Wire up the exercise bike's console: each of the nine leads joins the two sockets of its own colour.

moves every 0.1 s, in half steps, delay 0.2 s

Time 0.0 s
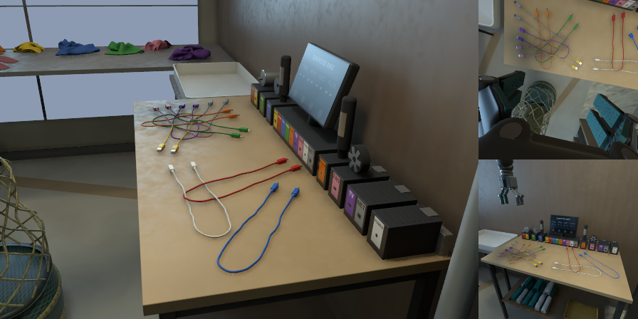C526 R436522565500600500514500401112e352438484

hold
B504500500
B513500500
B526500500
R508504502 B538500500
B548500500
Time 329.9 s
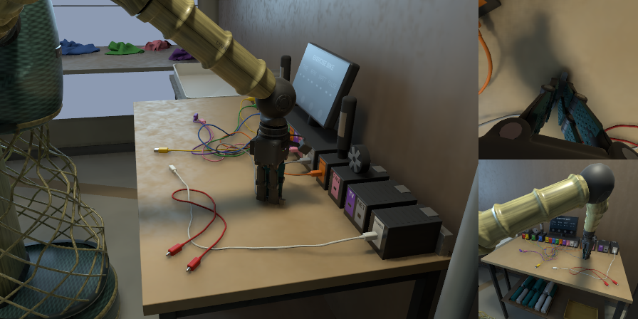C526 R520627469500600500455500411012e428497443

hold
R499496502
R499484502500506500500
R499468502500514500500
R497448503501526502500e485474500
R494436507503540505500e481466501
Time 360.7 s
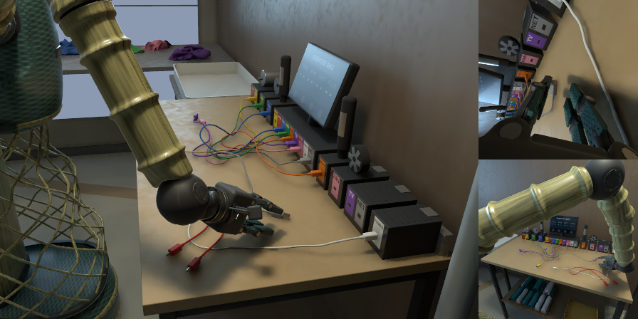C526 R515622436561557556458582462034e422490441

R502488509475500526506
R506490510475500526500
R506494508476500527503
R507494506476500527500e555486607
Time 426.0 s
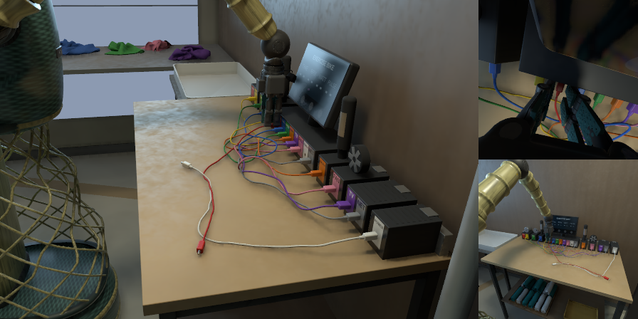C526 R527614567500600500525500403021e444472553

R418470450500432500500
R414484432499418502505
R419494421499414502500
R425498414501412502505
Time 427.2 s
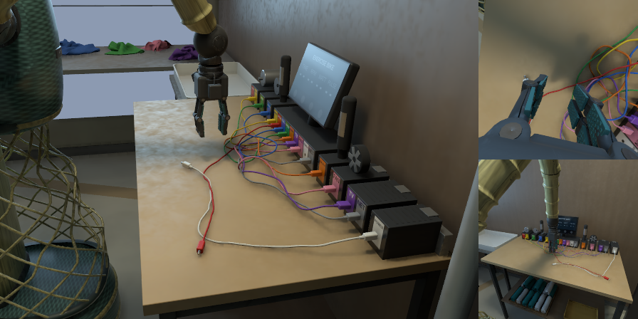C526 R479608519500600500589500546056e421451486

R463536451498464501500
R481536477498484499500
R493522494
R499506498
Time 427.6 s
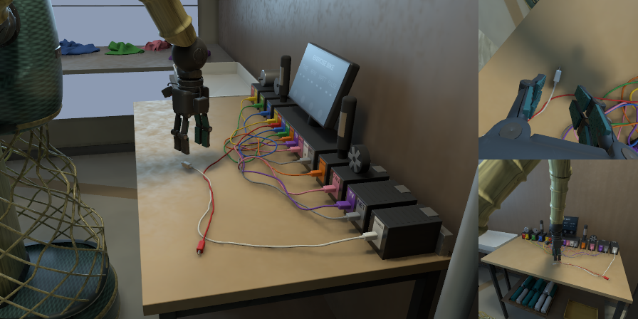C526 R470616508500600500570500572055e419455474

R499500498
R500500500499500502500
hold
hold
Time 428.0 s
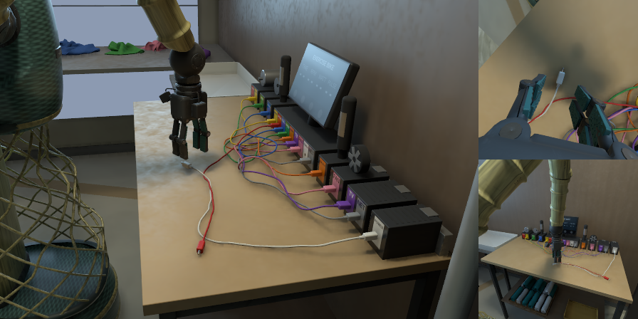C526 R470616508500600500570500572055e419455474

hold
R498512501501500498470
R498526501501500498468
R498542501
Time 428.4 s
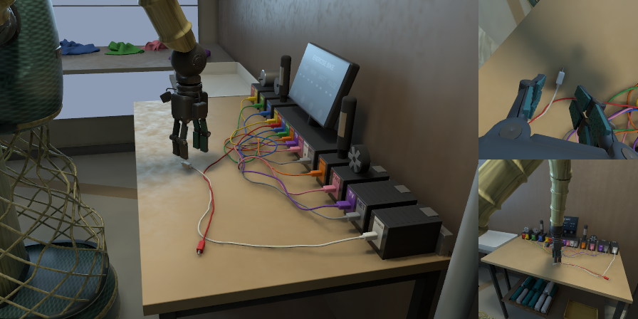C526 R470617508500600500570500572053e420456474

R499548502
R498540501
R498524501
R498508501500500500500
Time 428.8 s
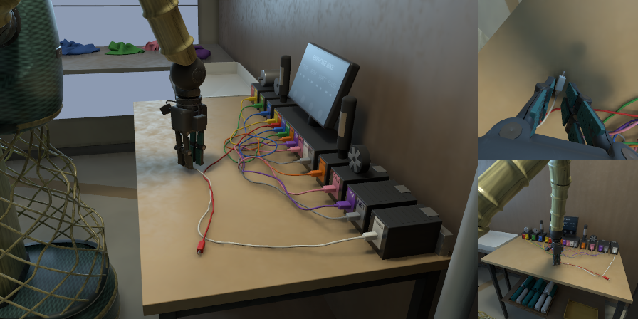C526 R470626508500600500570500572023e427460479

R499500502
hold
R500500500500500500477
hold
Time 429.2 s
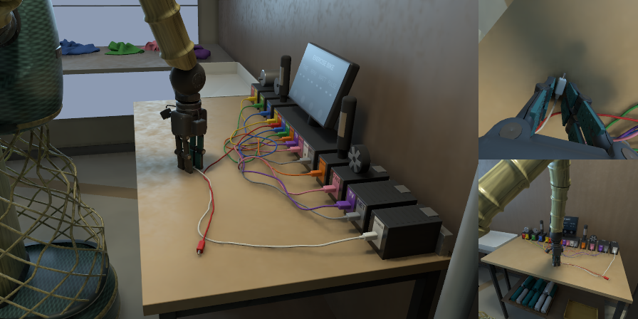C526 R470627508500600500570500572023e428461479

hold
hold
R499500502
hold
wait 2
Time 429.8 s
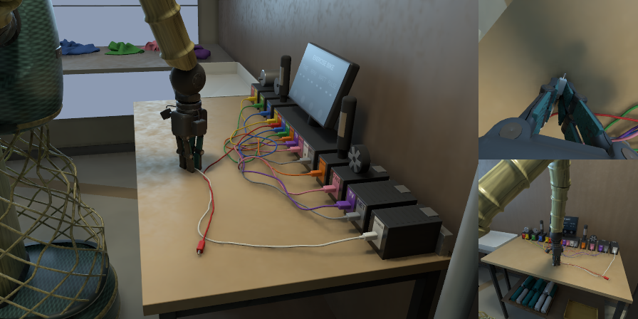C526 R470627508500600500570500572012e428461479

R504484499500504500500
R511464499500510500500
R521438497500524500500
R532422498500538500500
R547428504500558500500
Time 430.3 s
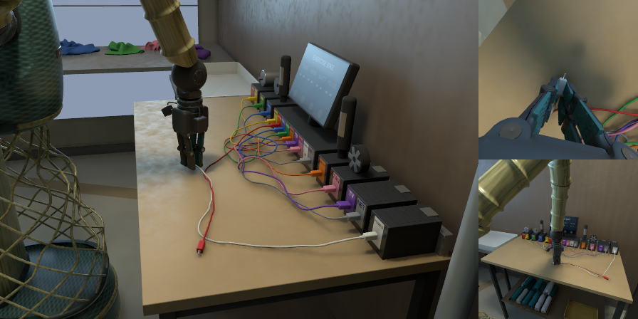C526 R472622508500600500574500567012e423458477

R558442509498576499500
R563454512498584501500
R562460514500586500500
R562470510500586500500
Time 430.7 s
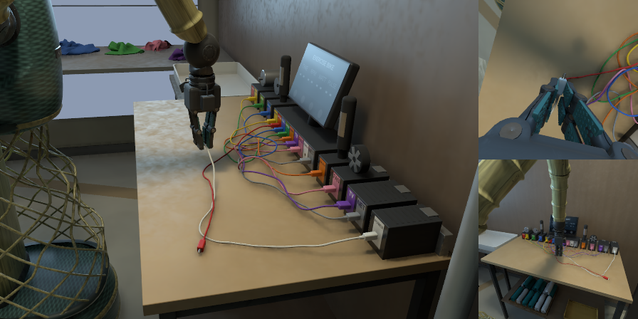C526 R484607509500600500598500518012e420451484

R567480505500584500500
R571492504500584500500
R574500501499584498500
R577506499499584498500
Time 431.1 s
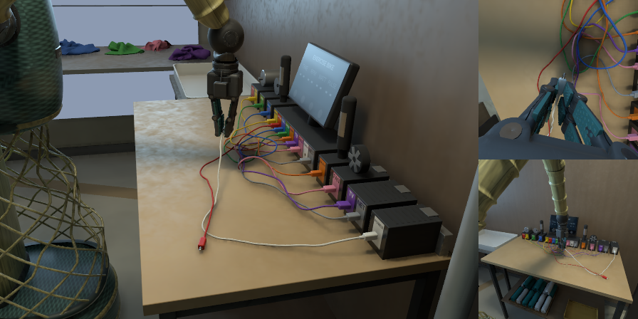C526 R496602510499600500593501463012e425451497

R582510501499582498500
R594522504500574500500
R605534509500564500500
R601548510501548498500
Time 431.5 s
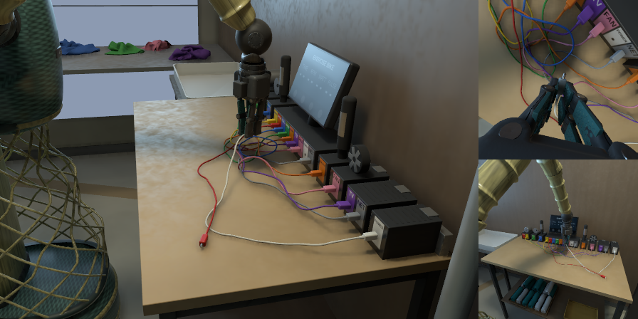C526 R514603510500600500553500415012e436459511

R584556509499532498500
R554556506499516498500
R528550505501506498500
R510532503
